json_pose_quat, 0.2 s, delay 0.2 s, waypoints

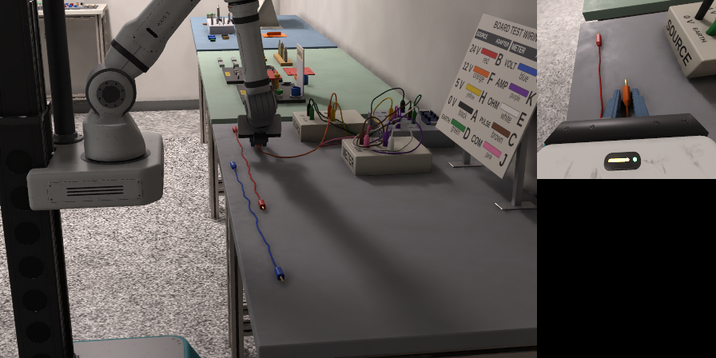R 427 195 16, 5 76 -64, 100 -6 1, 20. Base. Camera 218 -1826 590, 11 94 -32, 99 -12 -1
{"arm": {"position": [0.427, 0.195, 0.016], "rotation": [0.286, -0.660, -0.621, -0.310], "gripper": 0.020}, "base": [0.000, 0.000, 0.000]}

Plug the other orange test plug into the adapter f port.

{"arm": {"gripper": 0.000}, "base": [0.000, 0.000, -0.001]}
